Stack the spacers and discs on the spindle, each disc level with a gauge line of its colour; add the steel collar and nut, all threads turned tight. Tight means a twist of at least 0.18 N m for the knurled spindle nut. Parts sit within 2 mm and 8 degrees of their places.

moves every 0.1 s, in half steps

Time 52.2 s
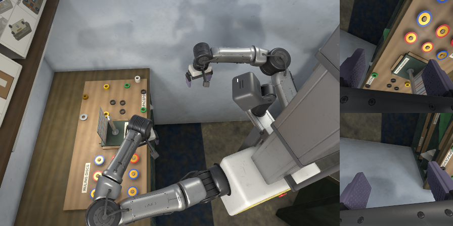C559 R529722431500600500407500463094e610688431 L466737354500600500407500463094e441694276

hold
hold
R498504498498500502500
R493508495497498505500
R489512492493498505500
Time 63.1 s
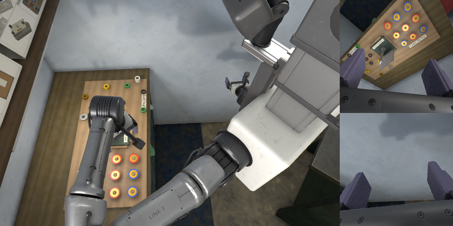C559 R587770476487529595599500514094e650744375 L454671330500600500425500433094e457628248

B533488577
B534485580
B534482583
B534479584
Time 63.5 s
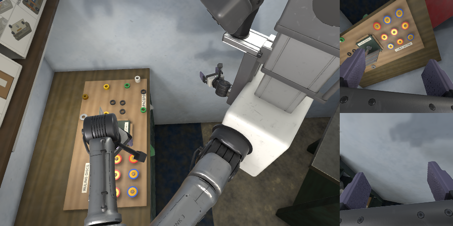C559 R553770488468529590594500534094e633744406 L453671318500600500441500420094e476628237

B533477584
B532475585
B531473586
B529471585
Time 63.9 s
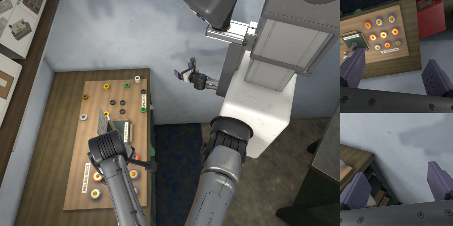C559 R508770496444529577581500559094e611744436 L459671304500600500466500406094e501628233

B526470584
B523469582
B520470579
B517471575
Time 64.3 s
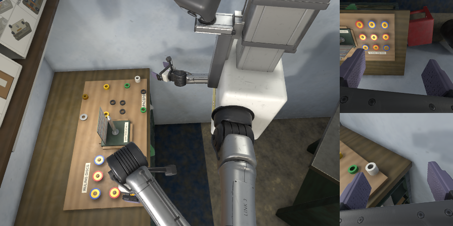C559 R476770494428529563566500575094e587744460 L470671296500600500487500401094e530628237

B514472571
B511473567
B509475563
B507478558
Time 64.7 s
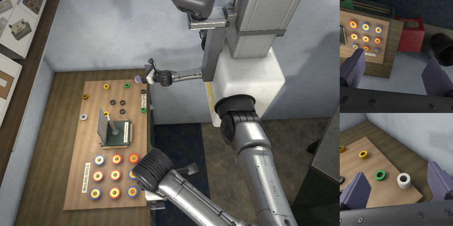C559 R447770486416529545547500588094e566744476 L487671292500600500510500400094e555628246

R500500498500500500500 B505481552
B504483545
B503485539
B502488532
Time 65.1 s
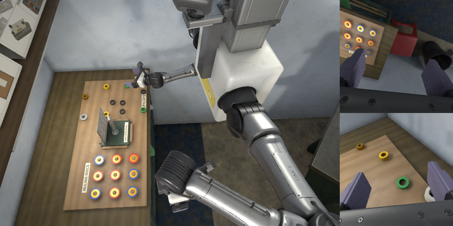C559 R433770477410529533535500594094e552744484 L499671290500600500524500403094e573628255

B501491525
B500494518
L500500500 B500496512
hold
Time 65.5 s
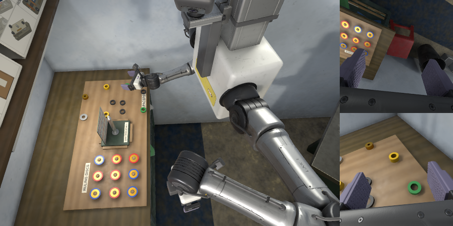C559 R428770472408529528529500596094e546744487 L505671290500600500530500404094e581628259

hold
hold
hold
hold
hold
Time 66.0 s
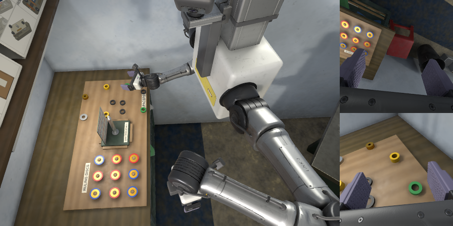C559 R428770472408529528529500596094e546744487 L505671290500600500530500404094e581628260

L499502496
L496510490498504502500
L491518483499508504500
L488528474499512504500e501528492
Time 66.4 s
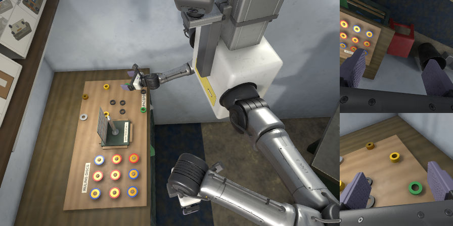C559 R428770472408529528529500596094e546744487 L504673288498600499527500404094e581630259

L484538466497516505500e500536490
L481548458493522507500e500548488
L479560455491526508500
L476572451491530508500
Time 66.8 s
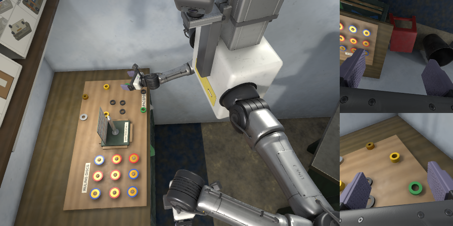C559 R428770472408529528529500596094e546744487 L501683280494600496512497401094e581640256

L472584452489534506500e490578487
L470594454485540505500e488592486
L469604460482544503500e483596493
L465612469480550501500e477598498
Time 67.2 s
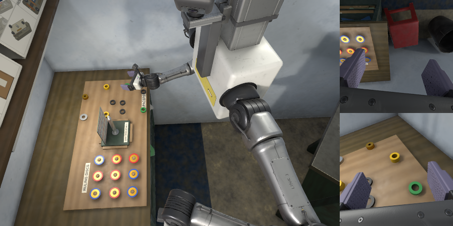C559 R428770472408529528529500596094e546744487 L495700271489599490488489401094e579658254

L463620482477556498500e472602502
L457624495473562496500e465604508
L453624510471566495500e459602513
L450622526468570493500e454600519
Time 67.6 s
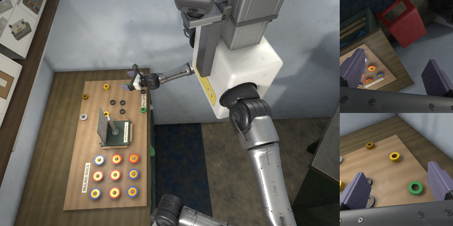C559 R428770472408529528529500596094e546744487 L486729268484596477443472423094e571680255

L446616541467574493500e450596526
L442610558464578492500e444592531
L440598570462580490500
L438584583460582492500
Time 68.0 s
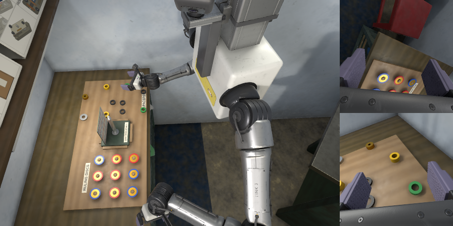C559 R428770472408529528529500596094e546744487 L475750277475591467413464466094e559700262

L438572595459580494500
L439560603457578495500
L442546608457576497500
L446532608458570501500
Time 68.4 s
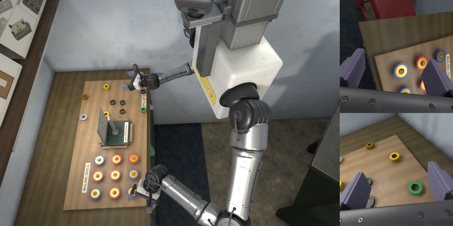C559 R427770472408529528529500596094e546744487 L460765301455579459413470538094e546714272

L454522607458564503500
L460514602460558502500e455538546
L467508594464552504500
L475502583468544505500
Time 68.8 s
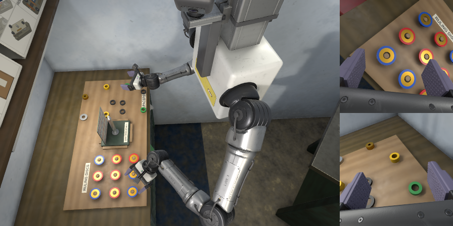C559 R427770472408529528529500596094e546744487 L451769323436566462440487579094e535722281

L481498570475536506500
L486498555481528505500
L490498540486520504500
L496498523490512502500
